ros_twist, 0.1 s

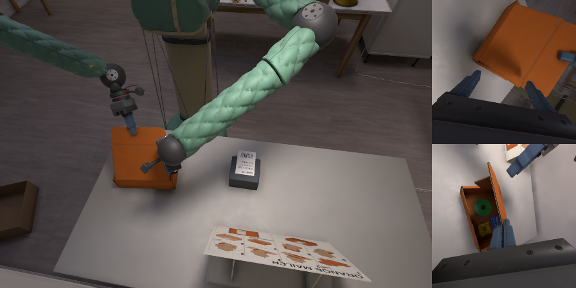R 676 -25 236, 58 33 -74, 77 6 63, 2. L 762 115 210, -35 -37 -86, -75 -43 49, 96. Base. Camera 1189 375 959, -56 -10 -82, -13 99 -3

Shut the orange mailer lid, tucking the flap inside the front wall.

right_twist: {linear: {x: 0.000, y: 0.000, z: 0.000}, angular: {x: 0.00, y: 0.00, z: 0.00}}
right_gripper: {position: 0.003}
left_twist: {linear: {x: 0.103, y: -0.153, z: -0.075}, angular: {x: -0.01, y: 0.68, z: -0.83}}
left_gripper: {position: 0.096}
cmd_vel: {linear: {x: 0.000, y: 0.000}, angular: {z: 0.00}}
